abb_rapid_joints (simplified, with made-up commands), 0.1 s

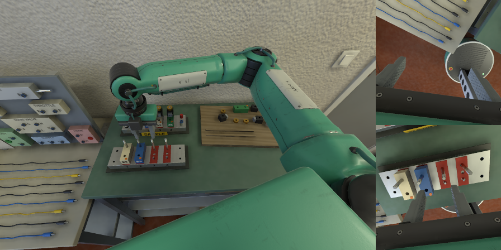R joints 91 19 -86 111 -87 93 -70, 468 10 159, 0 0 -100, -31 -95 0, 44. L joints 7 99 16 123 111 -104 37, 382 449 289, 0 0 -100, 0 -100 0, 110. Torso joints 624. Base. Head -20 49. Camera 128 -24 562, 62 -23 -75, -34 -94 0
T_ROB_R: MoveAbsJ [91.4,19.2,-86.1,110.6,-87.4,93.4,-70.2], v10, fine, tool0;
T_ROB_R: g_MoveTo 44.3;
T_ROB_L: MoveAbsJ [7.5,99.1,15.7,123.3,110.8,-103.8,36.5], v10, fine, tool0;
T_ROB_L: g_MoveTo 110.0;
Set_torso [623.8];
Set_base [0.0,0.0,0.0];
Set_head [-20.0,48.7];

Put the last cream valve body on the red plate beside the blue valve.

T_ROB_R: MoveAbsJ [91.2,27.9,-85.6,116.3,-87.0,93.9,-68.0], v400, fine, tool0;
Set_base [0.0,0.1,0.0];
